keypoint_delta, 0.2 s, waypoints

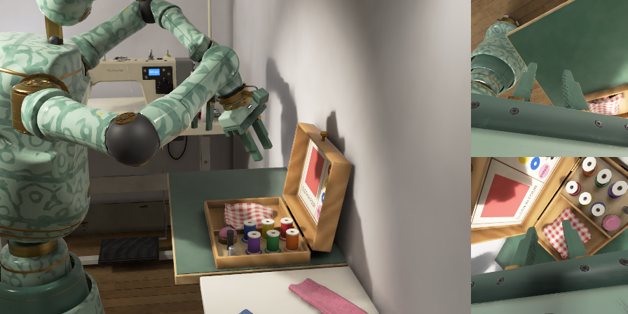R 58 411 1235, 44 89 9, -49 32 -81, 38. L -96 460 1605, -4 100 -9, 87 -1 -50, 38. Base. Camera 619, 0 33 94, 100 0 0

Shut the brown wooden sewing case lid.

R504488511519487494542477481 L500500500500501501500500501 B500500500
